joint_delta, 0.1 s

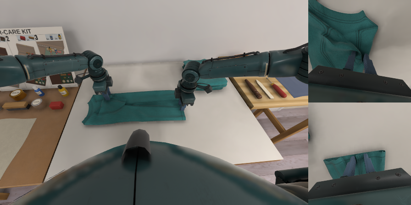R joints 88 38 -114 97 84 -64 -28, 465 -177 804, 3 1 -100, -100 1 -3, 26. L joints 87 28 -111 71 93 -67 -48, 559 186 813, 4 0 -100, 100 -1 4, 26. Torso joints 381. Base. Head -6 52. Camera 105 -7 1302, 62 -6 -78, -10 -100 0

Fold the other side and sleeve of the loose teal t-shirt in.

R500499498502477510513500 L499493500490489508502500 B500500500
